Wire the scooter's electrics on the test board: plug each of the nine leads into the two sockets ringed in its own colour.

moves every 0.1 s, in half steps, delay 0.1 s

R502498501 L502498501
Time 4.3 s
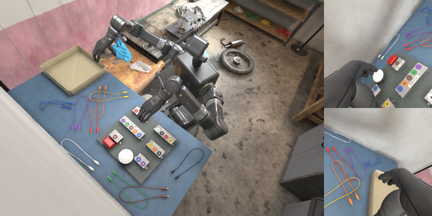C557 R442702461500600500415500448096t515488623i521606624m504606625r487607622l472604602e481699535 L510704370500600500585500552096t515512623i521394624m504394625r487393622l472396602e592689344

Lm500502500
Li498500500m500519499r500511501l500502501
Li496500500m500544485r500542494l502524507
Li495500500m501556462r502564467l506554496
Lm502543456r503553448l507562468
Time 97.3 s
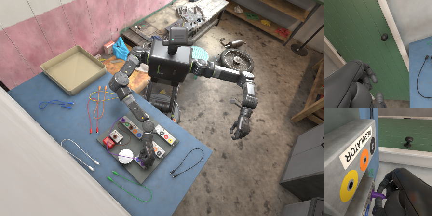C557 R506760316447559439572493431000t515537606i518558609m506545563r490543556l478542551e465707419 L633728350474591468515537592010t517471606i518435608m506457574r490460566l478461560e679720456

hold
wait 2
Rt504520486i505478485
Rt501507496i501492496
Rt500499500i500501500
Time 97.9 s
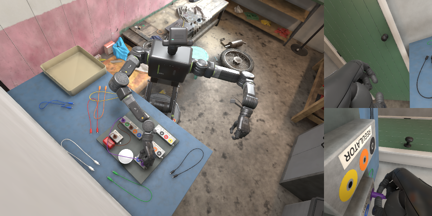C557 R506760316447559439572493431000t516537606i518558609m506545563r490543556l478542551e465707419 L633728351473591467515537592010t517471606i518435608m506457574r490460566l478461560e679720457

Rt500499500
Rt500498500i500502500
Rt500497500i500502500
Rt500494500i499505499m500500502r500499501l500499501
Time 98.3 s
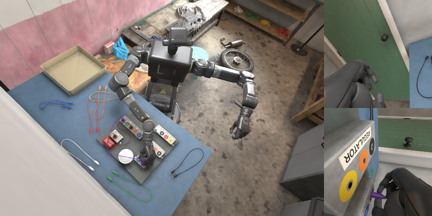C557 R506760316447559439572493431002t516535606i518560610m506545563r490543556l478542551e465707419 L633728351474591467515537592010t517471606i518435608m506457574r490460566l478461560e679720457

Rt501493501i499507498m500499506r500500503
Rt501495500i499504498r500499505l501498505
Ri500501499m500500506r500499503l500499503
Rm500500506r500498506l501498506
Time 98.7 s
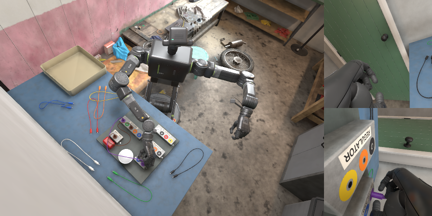C557 R506760316447559439572493431011t517529607i517566608m506544568r490542560l478540554e465707419 L633728351474591467515537592010t517471606i518435608m506457574r490460566l478461560e679720456

Rl500499504
R499494504r500499504l501499504
R506480513501500498500m500500502
R514462519505502495500m500500501r500500502
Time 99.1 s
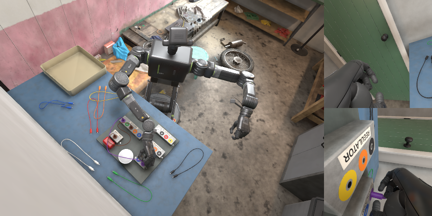C557 R506759316447559439572493431011t517529606i517565608m506544573r490541565l479539559e465707419 L633728351474591468515537592010t517471606i518435608m506457574r490460566l478461560e679720456

R517430522512504484500l500500501
R515406525520506476500e503438518
R500402531523506471500e489440522
R487416541523504471500e474456526
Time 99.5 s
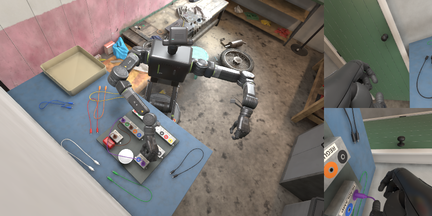C557 R509747320452569446569492428011t517529606i517565608m506543574r490541566l479539560e464698422 L633728351473591468515537592010t517471606i518435608m506457574r490460566l478461560e679720457

R470446564525504470500
R462462585525506470500
R455480600525506470500
R456482602523506471500e422492557
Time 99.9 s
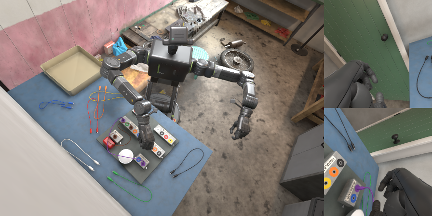C557 R504734336469587463564491424011t517529606i517565608m506543574r490541566l479539560e453690430 L633728351473591468515537592010t517471606i518435608m506457574r490460566l478461560e679719457

R456484604524506473500e423496565
R456486604525506472500e427504566
R456486602525506470500
R456488602525506470500
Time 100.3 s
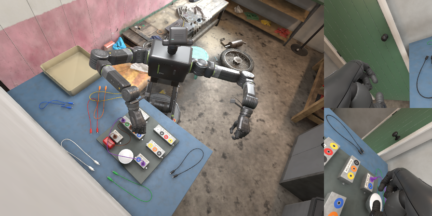C557 R495731358486597479559491420011t517529606i517565608m506543574r490541566l479539560e436690443 L633728351473591468515537592010t517471606i518435608m506457574r490460566l478461560e679720457

R454486602525506472500
R454486602524506473500e442526576
R456488602524506473500e449526579
R454488602525506472500e452532582
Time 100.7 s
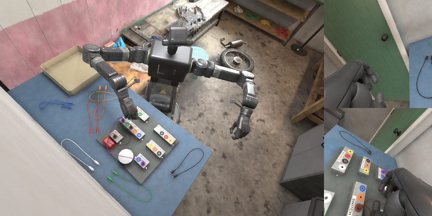C557 R487728379506600495554493416011t517529606i517565608m506543574r490541566l479539560e422695458 L633728351473591467515537592010t517471606i518435608m506457574r490460566l478461560e679720456

R454490602525506472500e458540580
R455490600525506472500e463542583
R461494590522506475500e473538574
R468492573517504481500e482530561
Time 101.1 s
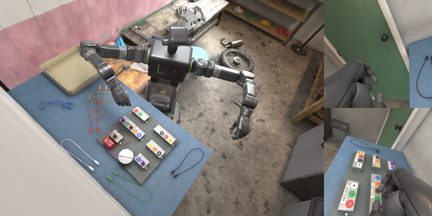C557 R478726401526596512550497413011t517529606i517565608m506543574r490541566l479539560e413703476 L633728351473591468515537592010t517471606i518435608m506457574r490460566l478461560e679720456

R477494552513502488500
R484496531509502493500
R492498517
hold
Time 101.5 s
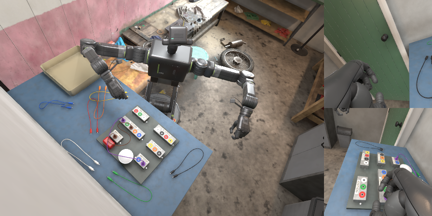C557 R474725410534592518548500412011t517529606i517565608m506543574r490541566l479539560e410708486 L633728351474591467515537592010t517471606i518435608m506457574r490460566l478461560e679720456

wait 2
R500500500
B499500499
B495503490
B487508473
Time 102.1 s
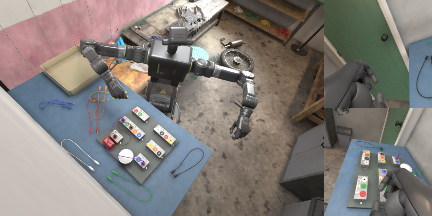C557 R474725411534592519548500412011t517529606i517565608m506543574r490541566l479539560e410708486 L633728351474591468515537592010t517471606i518435608m506457574r490460566l478461560e679720456

B478513455
B472517443
B470518440
B472517444
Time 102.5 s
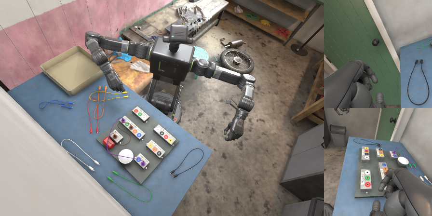C557 R470725428536592515537500407011t517529606i517565608m506543574r490541566l479539560e415708511 L620728349470591471526537589010t517471606i518435608m506457574r490460566l478461560e679720449

B477513454
B485509470
B495503488
hold
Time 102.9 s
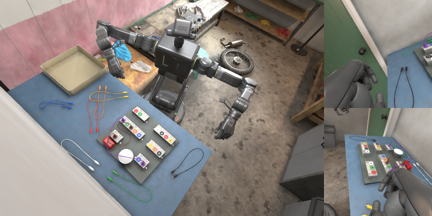C557 R469724449537592509523500403011t517529606i517565608m506543574r490541566l479539560e426708538 L607728350466591475538537585010t517471606i518435608m506457574r490460566l478461560e678720439

hold
hold
hold
hold
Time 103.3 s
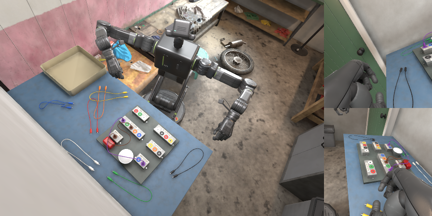C557 R468725448538592509523500403011t517529606i517565608m506543574r490541566l479539560e426708538 L605728349466591476538537585010t517471606i518435608m506457574r490460566l478461560e678720439

hold
hold
R498502501
R497518505
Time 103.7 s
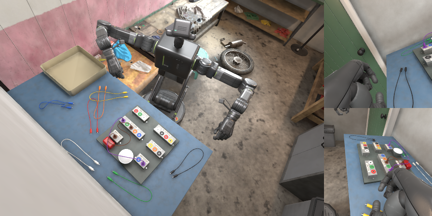C557 R468725448538592509523500403011t517529606i517565608m506543574r490541566l479539560e426708538 L606728349466591475538537585010t517471606i518435608m506457574r490460566l478461560e678720439

R496542507
R494572510
R493596512
R489606513
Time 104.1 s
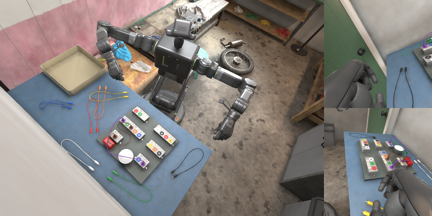C557 R467734449538592509523500403011t517529606i517565608m506543574r490541566l479539560e426712541 L606728349466591476538537585010t517471606i518435608m506457574r490460566l478461560e678720439

R491606513
R494592510
R496576507
R497552505
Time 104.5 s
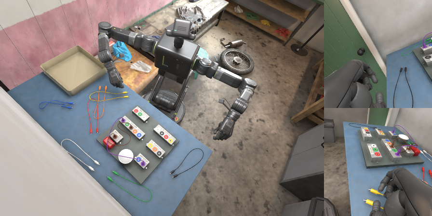C557 R466754451538592509523500403011t517529606i517565608m506544574r490541566l479539560e426718546 L606728349466591476538537585010t517471606i518435608m506457574r490460566l478461560e678720439

R499534504
R499516502
hold
hold
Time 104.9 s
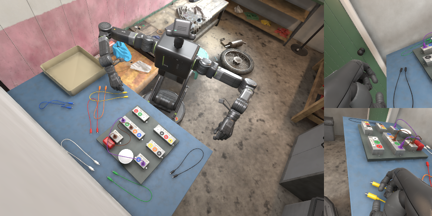C557 R465764452538592509523500403011t517529606i517565608m506543574r490541566l479539560e426720548 L606728349466591476538537585010t517471606i518435608m506457574r490460566l478461560e678720439

hold
hold
R500498500499500498500
R501498498
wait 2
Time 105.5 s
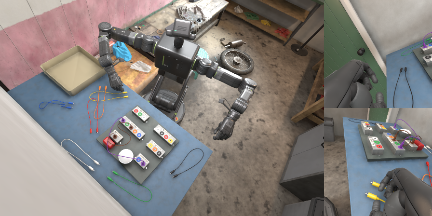C557 R465764452538592509523500403011t517529606i517565608m506543574r490541566l479539560e426720547 L606728349466591476538537585010t517471606i518435608m506457574r490460566l478461560e678720439

hold
R510514491501502502500
R518530483e493492475
R515538486
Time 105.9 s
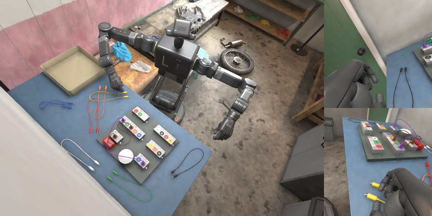C557 R466765451538592509523500403011t517529606i517565608m506543574r490541566l479539560e426720546 L606728349466591475538537585010t517471606i518435608m506457574r490460566l478461560e678720439

R505536495500500500500
R501532502
R499522502
R499512502
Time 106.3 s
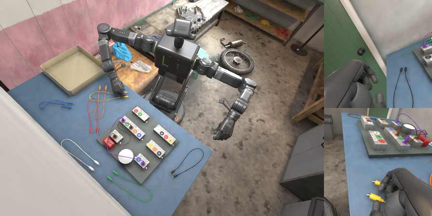C557 R468773449538592509523501403011t517529606i517565608m506543574r490541566l479539560e425719543 L606728349466591476538537585010t517471606i518435608m506457574r490460566l478461560e678719439

R499506504
R498506507
R498508507
R499508504
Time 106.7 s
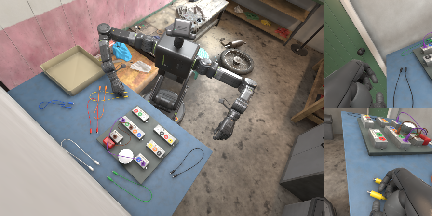C557 R468775449538592509522500403011t517529606i518565607m506543574r490541566l479539560e426720544 L606728349466591476538537585010t517471606i518435608m506457574r490460566l478461560e678719439

R501506502
hold
Rt501500500
hold
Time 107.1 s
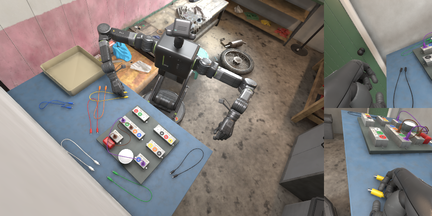C557 R468777450538592509522500403011t517529606i518565607m506544574r490541566l479539560e426720544 L606728349466591476538537585010t517471606i518435608m506457574r490460566l478461560e678719439

hold
Rt500505500i500495500
hold
hold
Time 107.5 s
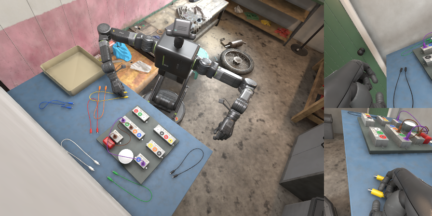C557 R468777450538592509522500403010t518529606i518565608m506543574r490541566l479539560e426720544 L606728349466591476538537585010t517471606i518435608m506457574r490460566l478461560e678719439

Ri501495500
Rt500501500i501495500
Rt500501500
Rt500499499i500499499
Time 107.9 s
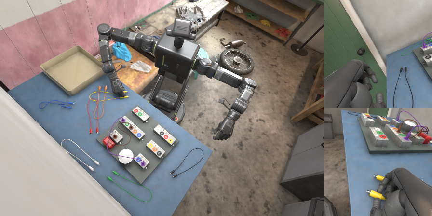C557 R468777450538592509522500403002t518534606i519559608m506544574r490541566l479539560e426720544 L606728349466591476538537585010t517471606i518435608m506457574r490460566l478461560e678719439

Rt500503498i500496498m500500498r500500498l500501498
Rt501508496i501493496m500500497r500500497l501500497
Rt501509496i501492496m500500497
Rt501509496i502491495m500500497r500500497l501501497
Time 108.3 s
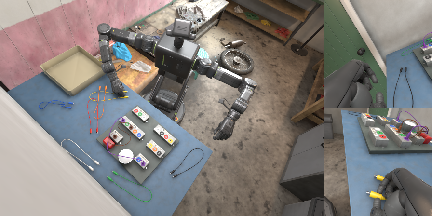C557 R468777450538592509522500403001t518534605i519557607m506544572r490541565l479539558e426720544 L606728349466591476538537585010t517471606i518435608m506457574r490460566l478461560e678719439

Rt501509496m500500497r500500497l501500497
Rm500500497
Rm500500497r500500497l500500498
R500494500t501509496m500500497l500500498
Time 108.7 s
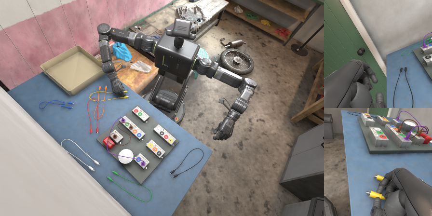C557 R468777450538592509522500403000t518535606i519556607m506544569r491541561l480539555e426720544 L606728349466591476538537585010t517471606i518435608m506457574r490460566l478461560e678719439

R500490500
R498480501m500500497r499501497l500501498
R499468502499500502500
R491452498498500507500
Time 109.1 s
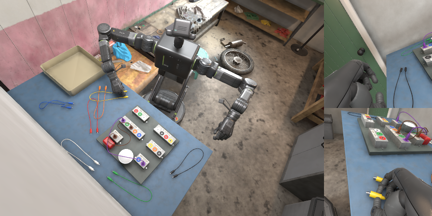C557 R468775450538592509522500403000t518535606i519556607m506544566r490541559l479540553e426720544 L606728349466591476538537585010t517471606i518435608m506457574r490460566l478461560e678719439

R481432493496498514500m500501498r500501499l500501499
R466420489493496519500
R452416484491496521500
R442416479489496522500r500501499
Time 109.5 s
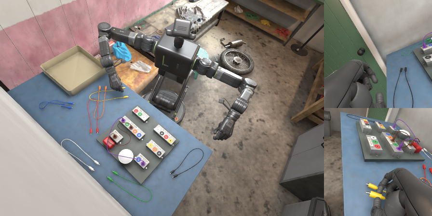C557 R463762448529595506524499403000t518535606i519556607m506545563r490542557l478541551e426718545 L606728349466591476538537585010t517471606i518435608m506457574r490460566l478461560e678719439

R437416476490496524500e498474484 Le500502500
R437416476490496524500e498470480
R438416478490496524500e500470477
R438418478490496524500
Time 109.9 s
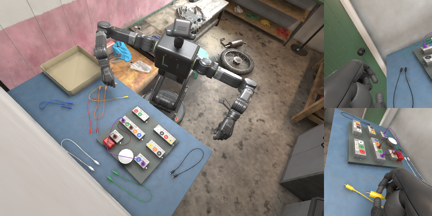C557 R452747444515599500526496404001t518535606i519556607m506545563r490543556l478541551e425713541 L606728349466591475538537585010t517471606i518435608m506457574r490460566l478461560e678720439

R438418478490498524500
R438420478492498523500
R438418478492496523500
R442416479490496524500
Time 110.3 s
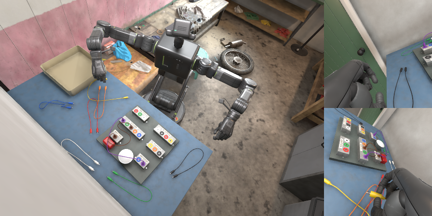C557 R436727437496600492530494405001t518535606i519556607m506545563r490543556l478541551e425707536 L606728349466591476538537585010t517471606i518435608m506457574r490460566l478461560e678720439

R445414480490496524500
R456410485490498525500e509458473
R473400491489498526500e512456482
R489394499489496526500e513454480
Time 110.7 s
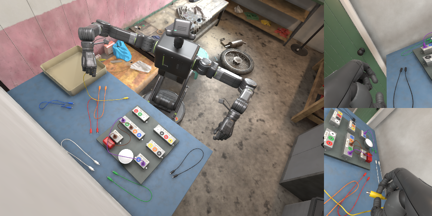C557 R424709432480597485534492406001t518535606i519556607m506545563r490543556l478541551e427700529 L605728349466591476538537585010t517471606i518435608m506457574r490460566l478461560e678720439

R501394502490496524500e515454479
R503394503490496524500
R503390503490496524500t502510496i501491496
R503392503490498524500
